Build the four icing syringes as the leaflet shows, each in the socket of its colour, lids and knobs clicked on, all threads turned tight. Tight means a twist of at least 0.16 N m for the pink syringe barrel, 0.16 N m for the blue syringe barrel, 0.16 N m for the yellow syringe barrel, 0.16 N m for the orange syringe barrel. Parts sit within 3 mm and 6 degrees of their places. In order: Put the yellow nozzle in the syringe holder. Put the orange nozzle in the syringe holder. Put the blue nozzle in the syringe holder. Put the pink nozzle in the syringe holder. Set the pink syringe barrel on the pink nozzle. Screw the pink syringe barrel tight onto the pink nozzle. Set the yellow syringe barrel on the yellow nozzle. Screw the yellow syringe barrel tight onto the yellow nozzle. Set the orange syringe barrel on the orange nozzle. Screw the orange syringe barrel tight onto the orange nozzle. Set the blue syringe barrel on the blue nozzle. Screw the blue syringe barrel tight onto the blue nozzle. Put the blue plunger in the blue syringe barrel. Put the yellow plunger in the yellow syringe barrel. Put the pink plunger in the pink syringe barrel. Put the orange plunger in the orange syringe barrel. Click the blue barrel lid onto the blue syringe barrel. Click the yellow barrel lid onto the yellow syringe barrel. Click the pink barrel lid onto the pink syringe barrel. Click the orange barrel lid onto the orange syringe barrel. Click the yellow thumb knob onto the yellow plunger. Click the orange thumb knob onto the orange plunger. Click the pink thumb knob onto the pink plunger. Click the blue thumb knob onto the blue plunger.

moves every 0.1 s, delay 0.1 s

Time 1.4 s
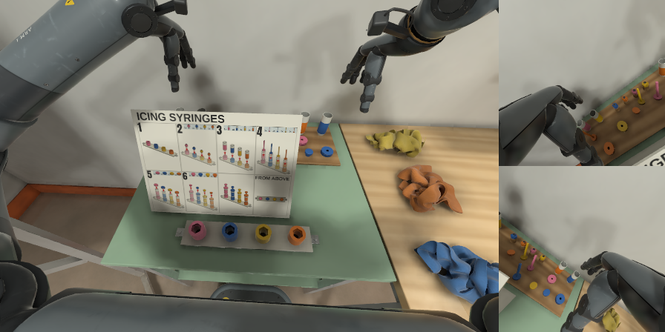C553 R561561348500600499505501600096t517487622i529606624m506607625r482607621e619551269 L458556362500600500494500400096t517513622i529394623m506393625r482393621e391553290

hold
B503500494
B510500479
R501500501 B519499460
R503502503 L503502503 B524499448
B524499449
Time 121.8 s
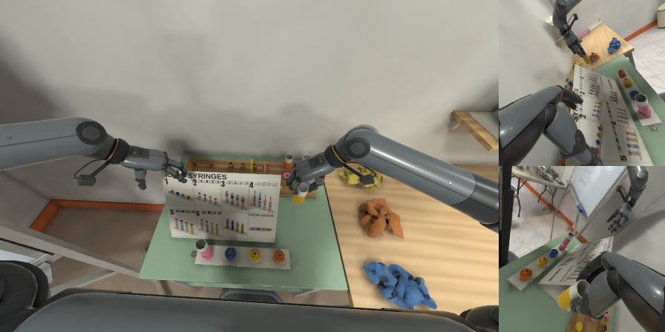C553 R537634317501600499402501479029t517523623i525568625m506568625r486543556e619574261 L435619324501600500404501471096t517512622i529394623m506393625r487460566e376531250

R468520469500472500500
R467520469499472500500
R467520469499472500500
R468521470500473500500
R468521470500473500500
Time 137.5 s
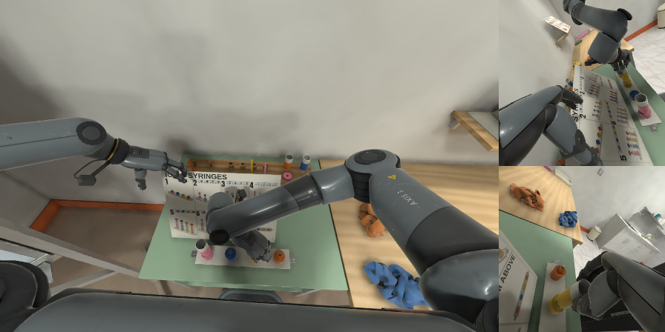C553 R506664288502600498583498444028t516524623i525569624m506569624r487541563e562580302 L435620324501600500404501471096t517512622i529394623m506393625r487460566e376531250

Rr500500497
Rt503519495r500500497
R500499500500506500500
R500499500500517500500r500501497
R500500500501531500500
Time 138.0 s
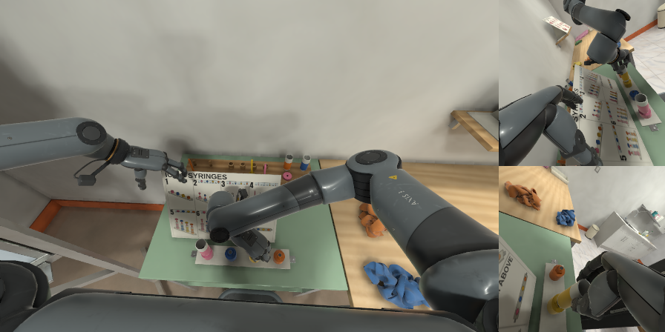C553 R506664288502600498575498434028t517524623i525568624m506569624r487541559e564581301 L435620324501600500404501471096t517512622i529394623m506393625r487460566e376531250

R500501500501543500500
R500501500500549500500r500501499e533507489
R500500500500551500500
R500500500500552500500
R500500499500552500500
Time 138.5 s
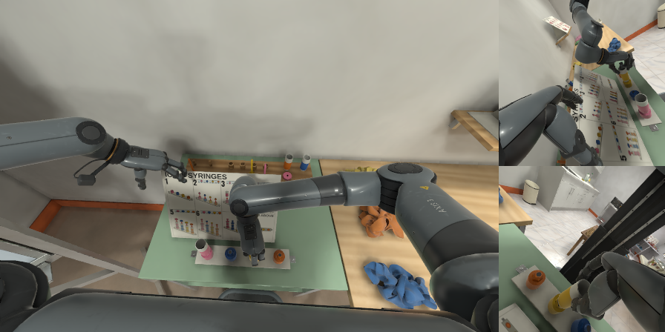C553 R506664287502600499486499401028t517524623i525568624m506568624r486543557e582585294 L435619324501600500404501471096t517512622i529394623m506393625r487460566e376531250

R500500499500552501500e542501475
R500500500500552501500
R500500500500552501500
R499500500501551500500
R499500500501551500500
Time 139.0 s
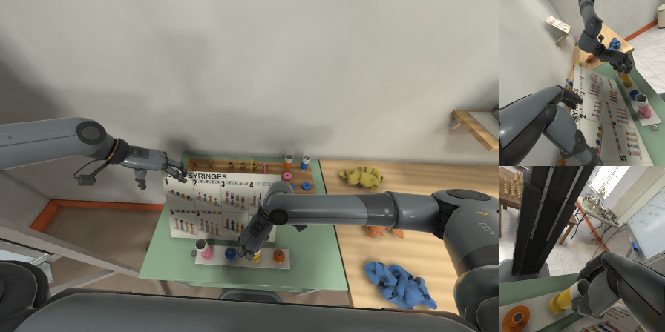C553 R505664287503600498415502448028t517524623i525568624m506568624r486543557e602586278 L435619324501600500404501471096t517512622i529394623m506393625r487460566e376531250

R499500500501552501500e524522446
R499500499501551501500
R499500499501551501500
R499500499502552500500
R499500500502552500500
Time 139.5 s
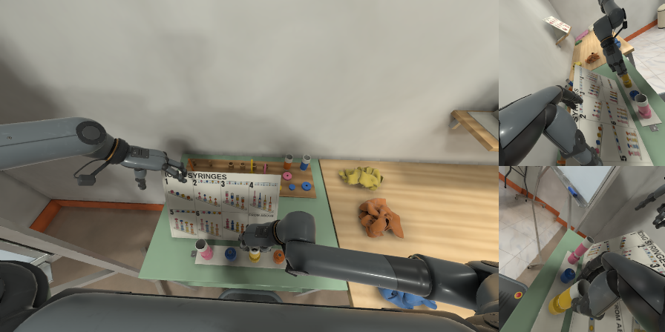C553 R504665287502600497409503541028t517524623i525568624m506568624r486543557e607603245 L435619324501600500404501471096t517512622i529394623m506393625r487460566e375531250

R500500501502553499500
R500499501501553499500
R500499500501553499500e443526443
R500500500501552499500
R500499500501546498500
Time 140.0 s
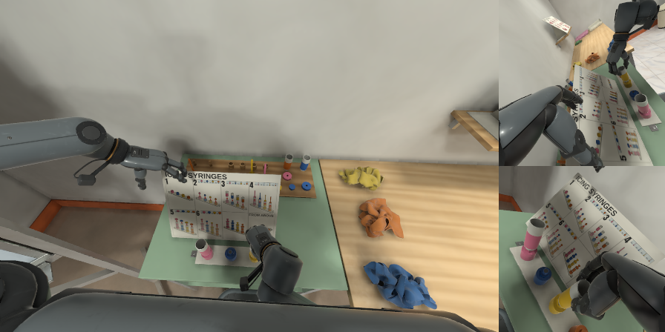C553 R504665287500600498483502599028t517524623i525568624m506568624r486543557e581619211 L435619324501600500404501471096t517512622i529394623m506393625r487460566e376531250

R499499500501537498500
R499499500501524499500t502510498i500495499m500496499
Rt500501500i500499500m500499500
Rt500499500i500501500m500501500
R500500500500501500500t500499500i500502500m500502500
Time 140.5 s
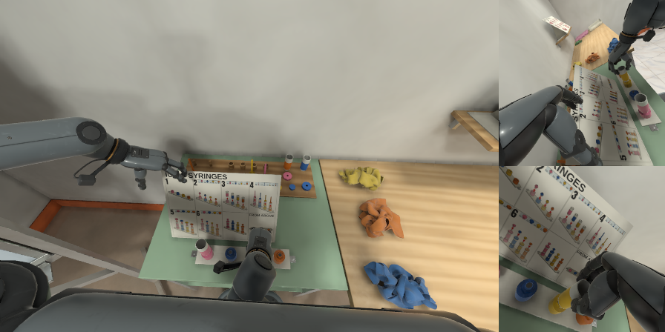C553 R504664287502600499521501598031t516522624i526569625m506569624r486543557e567621205 L435619324501600500404501471096t517512622i529394623m506393625r487460566e376531250

R500500500500495500500t500499500i500502500m500502500e508500505
R500499500500483500500t500498500i500503500m500503500
R500499500500469500500t500495500i501506500m500506500r500499504
R500500500500458500500r500498506
R501500500500451500500r500498507e558485537
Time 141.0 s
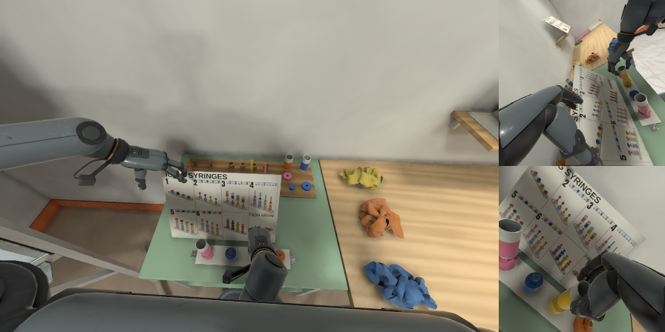C553 R504665287502600499479502598042t516518624i526576625m506576624r487541560e581619211 L435619324501600500404501471096t517512622i529394623m506393625r487460566e376531250

R501500500499448501500r500499505
R500500500499448501500r500500504
R499499500499449501500
R500499500499449501500
R500499500499449501500
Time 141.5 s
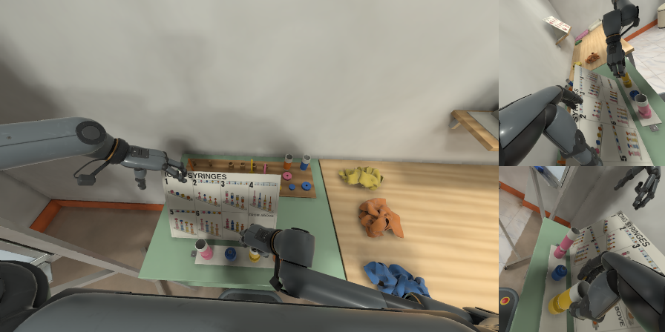C553 R505665287502600499404502529044t516517623i526577625m506577624r487540566e607604244 L435619324501600500404501471096t517512622i529394623m506393625r487460566e376531250

R501500500499449500500
R502500500499449500500
R501499500499449500500e482466563
R500499500498448500500
R499499499498448500500
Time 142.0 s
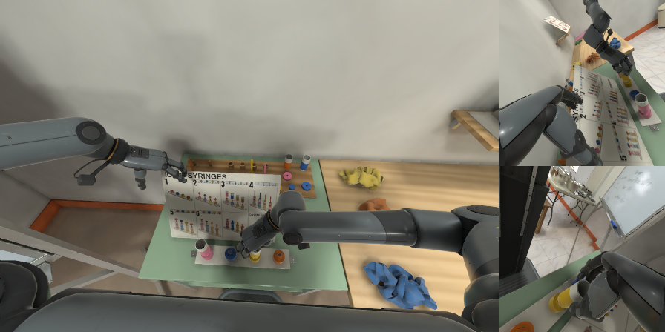C553 R506665287502600500422501438044t516517623i526577625m506577624r487540566e602584279 L435619324501600500404501471096t517512622i529394623m506393625r487460566e376531250

R500498499499448500500
R500499499499448500500
R500499500499448499500
R500499500499448499500
R500500500499448499500
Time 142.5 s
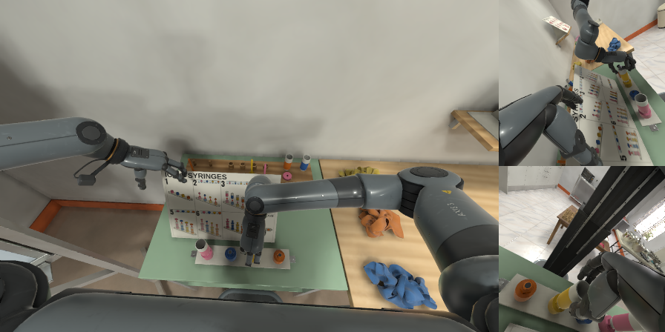C553 R506664287501600499507499400044t516517623i526577625m506577624r487540566e581582295 L435619324501600500404501471096t517512622i529394623m506393625r487460566e376531250

R500500500500449499500
R500500500500448500500
R500499500500453500500t501505500i500495500m500495500
R501499500500463499500
R501500500500476499500t500505500i500495500m500496500
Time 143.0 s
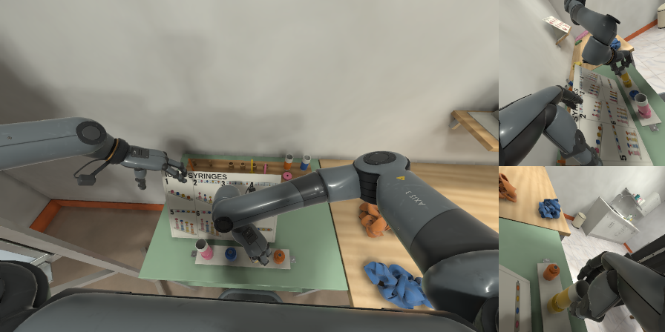C553 R506664288502600498577497437036t517521624i526572625m506572624r487540566e564580302 L435619324501600500404501471096t517512622i529394623m506393625r487460566e376531250

Rt500504500i500495500m500496500
R500500500501498500500t500504500i500495500m500496500
Rt500501500i500498500m500496500
Rm500501500
Rt501508498i500496499m500498499r500500499
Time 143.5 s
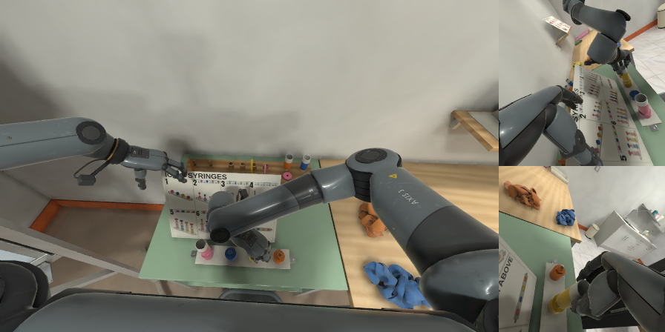C553 R506664288502600499580498440032t517522624i526569625m506570624r487540566e562579302 L435619324501600500404501471096t517512622i529394623m506393625r487460566e376531250

Rt501516496i499493498m500494498r500500497
Rt502520495i499490497m500491497
Rr500500497
Ri499490497m500491497r500500497
Rr500500497
Rt502519495i499490498r500500497
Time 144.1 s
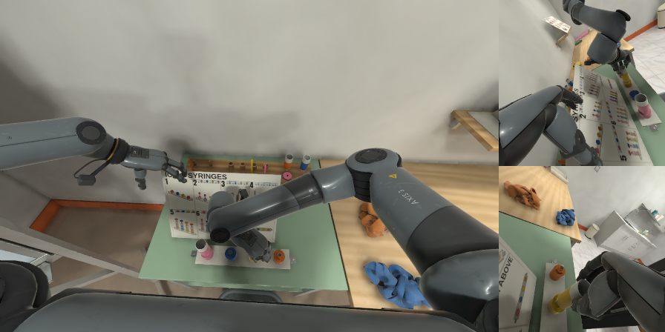C553 R506664288502600499580498440028t517524623i525568624m506569624r487541562e562579302 L435619324501600500404501471096t517512622i529394623m506393625r487460566e376531250

R500500500500508500500
R500500500500520500500r500501497e509501498
R500500500500533500500
R500500500500544500500
R500500500500550500500r500501499
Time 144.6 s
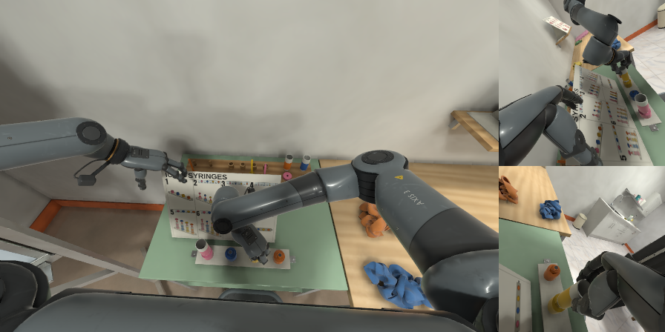C553 R506664288502600499545498411028t516524623i525568625m506569624r487542557e570582300 L435620324501600500404501471096t517512622i529394623m506393625r487460566e376531250

R500500499500551500500
R500500499500551500500e541503482
R499500500500551500500
R499500500500551501500
R500500500501551501500
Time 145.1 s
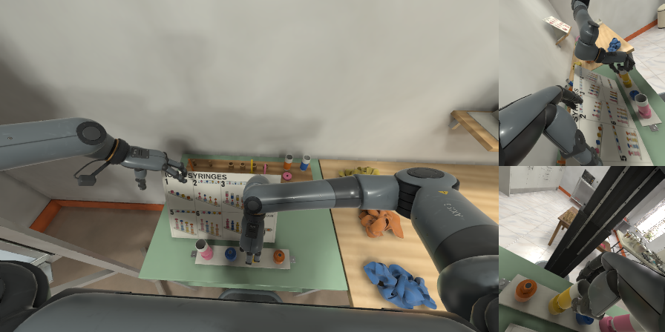C553 R506665287503600499461500408028t516524623i525568625m506569624r486542557e591584289 L435620324501600500404501471096t517512622i529394623m506393625r487460566e376531250

R500500500501551500500
R500500500500551501500
R500500500501551501500
R499500500501551501500
R499500499501551501500
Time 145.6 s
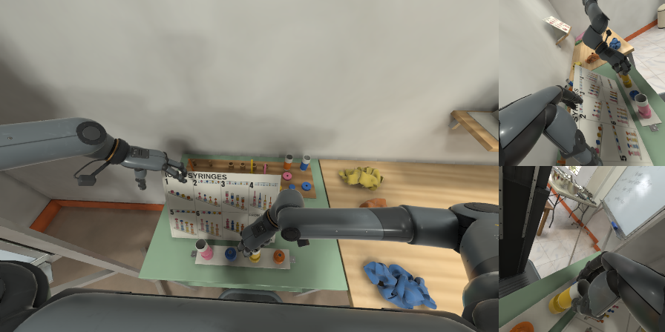C553 R505665287502600498401502490028t516524623i525568625m506569624r486542557e608590267 L435620324501600500404501471096t517512622i529394623m506393625r487460566e376531250

R499500499501551500500
R499500500502552500500
R499500500502552500500
R500500500502552499500
R500500501501552499500e450533437
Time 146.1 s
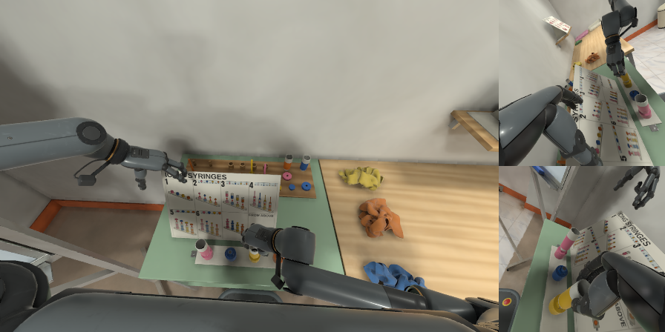C553 R504665287501600498428502569028t516524623i525568625m506569624r486542557e598612228 L435619324501600500404501471096t517512622i529394623m506393625r487460566e375531250

R500500501501552499500
R500500501501552498500e439520459
R500499500501545498500
R499499500501534499500t503517496i499491498m500493498
R500499500501521499500t501508499i500496499m500497499
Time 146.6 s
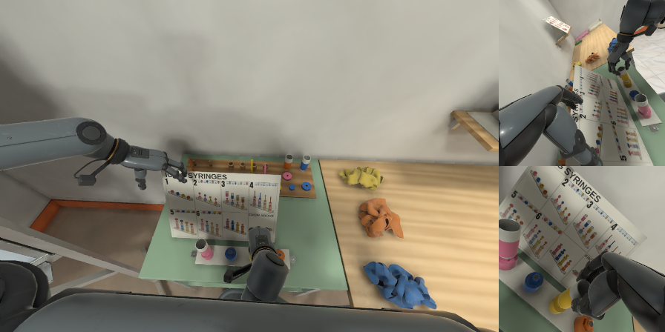C553 R504665287501600498514501599028t516524623i525568625m506569624r486542557e571621208 L435620324501600500404501471096t517512622i529394623m506393625r487460566e376531250

R500499500t500499500i500501500m500501500
hold
Rt500499500i500502500m500501500
R500500500500492500500t500499500i500502500m500502500
R500500500500481500500t500497500i500504500m500504500
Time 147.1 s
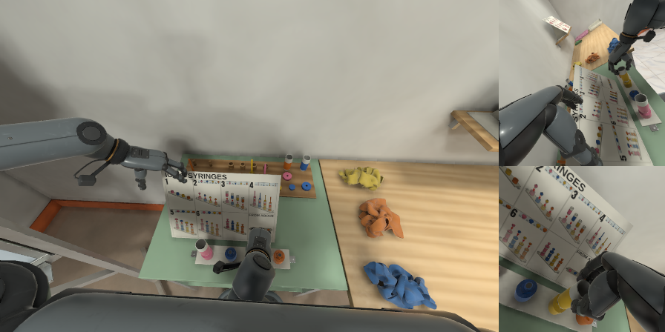C553 R504665287502600499520501598033t516522623i526570625m506571624r486542557e569621208 L435620324501600500404501471096t517512622i529394623m506393625r487460566e376531250

R500500500500467500500t501494500i501506500m500506500r500499504e541494517
R500500500499455500500t501496500r500499505
R500499500499449500500r500499505e559481541
R500499499500448501500r500499505
R500500499499448501500r500499505
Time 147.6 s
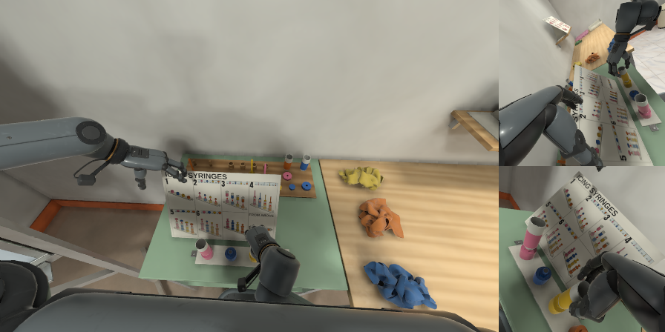C553 R504665287503600499448502585044t517517623i526577625m506577624r487541562e596614225 L435619324501600500404501471096t517512622i529394623m506393625r487460566e375531250

R500500500499447501500
R500499500499448501500
R501499500499448501500
R501499500498448500500
R501499501498448500500e488458572
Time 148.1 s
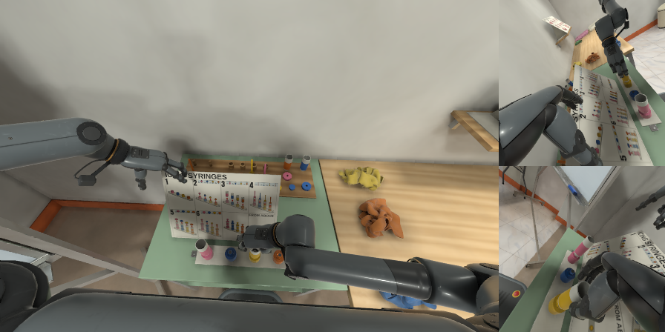C553 R505666287502600500400502494044t517517623i526577625m506577624r487540566e608591265 L435620324501600500404501471096t517512622i529394623m506393625r487460566e375531250

R501499501499448500500
R500499499499447500500e469482548
R500499499498447500500
R499499498498447500500
R500499499499447499500
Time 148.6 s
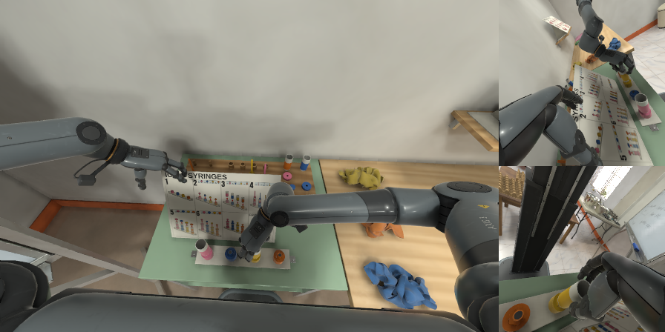C553 R506665287501600500442500419044t517517623i526577625m506577624r487540566e592582290 L435619324501600500404501471096t517512622i529394623m506393625r487460566e376531250

R500499500499448499500
R500499500499448499500
R500500500500447500500e456494519
R500500500500447500500
R501499500500448499500t500501500i500499500m500499500
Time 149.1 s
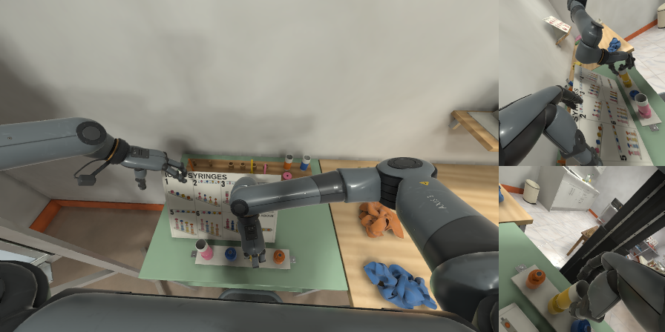C553 R506665288501600498544498410044t517517623i526577625m506577624r487540566e570580300 L435620324501600500404501471096t517512622i529394623m506393625r487460566e376531250

R501499500500455499500t500505500i500495500m500495500
R500500500500465500500
R500500500501479500500t500505500i500495500m500495500
R500500500501491499500t500504500i500495500m500496500
Rt500504500i500495500m500496500
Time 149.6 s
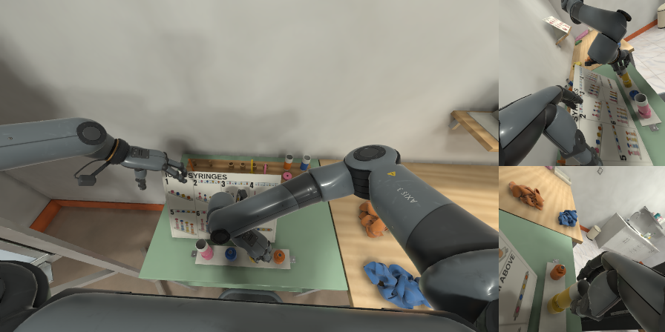C553 R506664288501600499584498446033t517522624i526571625m506571624r487540566e560578303 L435620324501600500404501471096t517512622i529394623m506393625r487460566e376531250

R500500500500500500500t500499500i500497500m500495500
Rt500505499m500499499
Rt501513497i500495498m500497498r500500498
Rt502521495i499492498m500494498r500500497
Ri499491497m500492497r500500497
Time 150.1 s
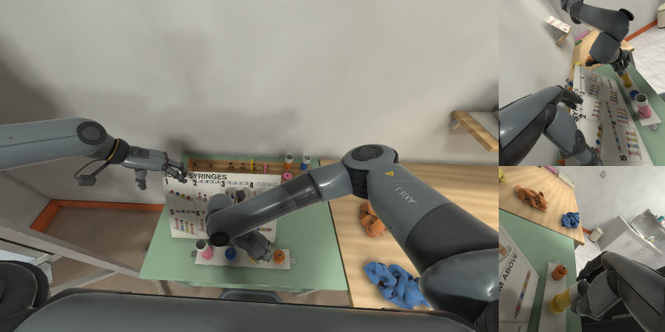C553 R506665288502600499584498446029t517524623i526569625m506569624r487540565e560578303 L435620324501600500404501471096t517512622i529394623m506393625r487460566e376531250

Rt502519495i499489497m500491497r500500497
Rr500500497
Rr500500497
R500500500500503500500t502523494i499487497m500489497r500500497
R500500500500513500500t503529490i499484496m500486495
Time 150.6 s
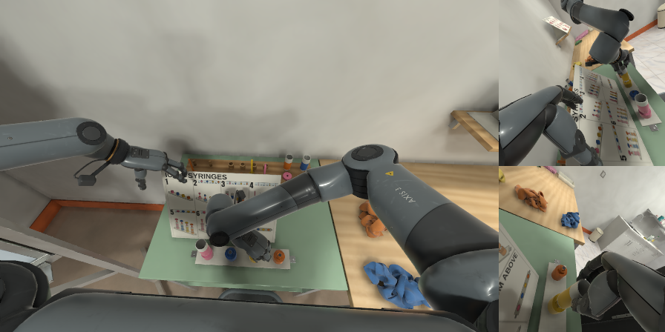C553 R506665288502600499584498446028t517524623i526569624m506569624r487540560e560578303 L435620324501600500404501471096t517512622i529394623m506393625r487460566e376531250

R500500500500525500500t504531489i499484495r500501498
R500500500500540500500t505532489i499483495m500484494r500501498e523505495
R500500499500550500500
R500500499500554500500r500501499
R500500499500555500500
